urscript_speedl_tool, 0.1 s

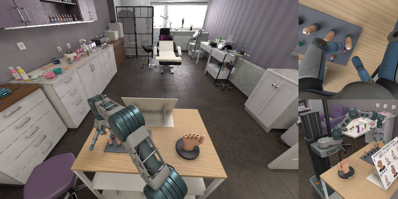R -270 621 461, 0 100 0, -87 0 49, 32, tips 0 -25 157, 124 0 139, 0 26 157, -124 0 138. Base. Camera 753, 0 59 81, 100 0 0

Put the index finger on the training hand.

speedl(in_tool([-0.007, -0.001, 0.088, 0.00, 0.00, 0.00]), a=5)
rq_move(204)
set_thumb([0.000, 0.000, 0.000])
set_index([0.000, 0.000, 0.000])
set_middle([0.000, 0.000, 0.000])
set_ring([0.000, 0.000, 0.000])
set_base([0.000, 0.000, 0.00])
